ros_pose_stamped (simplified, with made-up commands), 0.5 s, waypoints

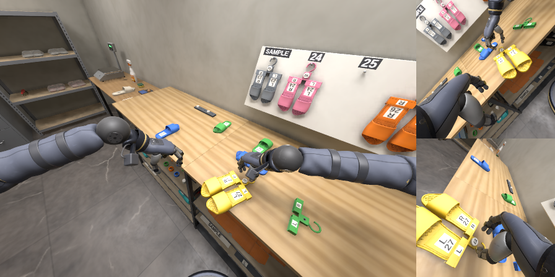R 476 -167 65, 2 -4 -100, 90 44 0, 38, tips 15 20 124, 24 74 126, 6 73 125, -10 40 67, -21 39 60. L 465 137 134, 0 0 -100, -50 87 0, 61, tips 15 -9 124, 24 -84 125, 6 -85 125, -10 -40 66, -22 -39 60. Base. Head -1 40. Camera 135 -1 543, 77 -1 -64, -2 -100 0
right_pose: {position: {x: 0.4758, y: -0.1669, z: 0.0651}, orientation: {x: 0.530, y: 0.848, z: -0.011, w: 0.018}}
right_gripper: {position: 0.0382}
right_thumb: {thumb_x: 0.0147, thumb_y: 0.0202, thumb_z: 0.1238}
right_index: {index_x: 0.0237, index_y: 0.0736, index_z: 0.1255}
right_middle: {middle_x: 0.0060, middle_y: 0.0733, middle_z: 0.1251}
right_ring: {ring_x: -0.0098, ring_y: 0.0400, ring_z: 0.0666}
right_little: {little_x: -0.0213, little_y: 0.0392, little_z: 0.0600}
left_pose: {position: {x: 0.4648, y: 0.1375, z: 0.1337}, orientation: {x: 0.256, y: -0.967, z: 0.000, w: 0.002}}
left_gripper: {position: 0.0605}
left_thumb: {thumb_x: 0.0149, thumb_y: -0.0088, thumb_z: 0.1242}
left_index: {index_x: 0.0235, index_y: -0.0842, index_z: 0.1255}
left_middle: {middle_x: 0.0060, middle_y: -0.0845, middle_z: 0.1255}
left_ring: {ring_x: -0.0098, ring_y: -0.0399, ring_z: 0.0659}
left_little: {little_x: -0.0216, little_y: -0.0388, little_z: 0.0597}
base: {forward: 0.0000, left: 0.0000, turn_left: 0.000}
head: {pan: -0.017, tilt: 0.697}

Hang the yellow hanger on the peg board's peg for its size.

right_pose: {position: {x: 0.4751, y: -0.1678, z: 0.0143}, orientation: {x: 0.549, y: 0.835, z: -0.013, w: 0.017}}
right_gripper: {position: 0.0387}
right_thumb: {thumb_x: 0.0145, thumb_y: 0.0200, thumb_z: 0.1238}
right_index: {index_x: 0.0242, index_y: 0.0741, index_z: 0.1248}
right_middle: {middle_x: 0.0059, middle_y: 0.0734, middle_z: 0.1252}
right_ring: {ring_x: -0.0099, ring_y: 0.0400, ring_z: 0.0659}
right_little: {little_x: -0.0210, little_y: 0.0392, little_z: 0.0601}
left_pose: {position: {x: 0.4646, y: 0.1377, z: 0.1333}, orientation: {x: 0.256, y: -0.967, z: 0.000, w: 0.002}}
left_thumb: {thumb_x: 0.0144, thumb_y: -0.0096, thumb_z: 0.1242}
left_index: {index_x: 0.0240, index_y: -0.0837, index_z: 0.1253}
left_middle: {middle_x: 0.0061, middle_y: -0.0843, middle_z: 0.1255}
left_ring: {ring_x: -0.0099, ring_y: -0.0399, ring_z: 0.0660}
left_little: {little_x: -0.0214, little_y: -0.0396, little_z: 0.0593}
